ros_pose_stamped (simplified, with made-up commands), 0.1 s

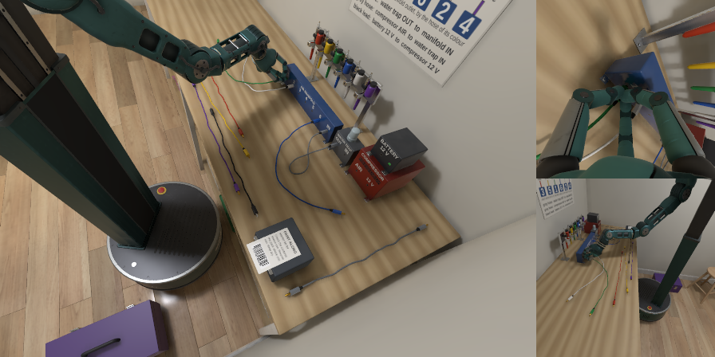R 482 503 814, 71 22 -67, 62 -65 44, 0, tips 0 -10 149, 0 0 145, -9 5 151. Base. Camera 441 -419 1432, 3 55 -84, 99 9 9
pose: {position: {x: 0.4822, y: 0.5029, z: 0.8139}, orientation: {x: 0.815, y: 0.412, z: 0.402, w: 0.068}}
gripper: {position: 0.0000}
thumb: {thumb_x: 0.0000, thumb_y: -0.0104, thumb_z: 0.1491}
index: {index_x: -0.0003, index_y: -0.0002, index_z: 0.1455}
middle: {middle_x: -0.0092, middle_y: 0.0053, middle_z: 0.1511}
base: {forward: 0.0000, left: 0.0000, turn_left: 0.000}

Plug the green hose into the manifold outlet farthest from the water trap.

pose: {position: {x: 0.4938, y: 0.5089, z: 0.8170}, orientation: {x: 0.813, y: 0.411, z: 0.408, w: 0.066}}
gripper: {position: 0.0427}
thumb: {thumb_x: 0.0000, thumb_y: 0.0191, thumb_z: 0.1262}
index: {index_x: -0.0296, index_y: -0.0168, index_z: 0.1119}
middle: {middle_x: 0.0310, middle_y: -0.0178, middle_z: 0.1071}
base: {forward: 0.0001, left: 0.0000, turn_left: 0.000}
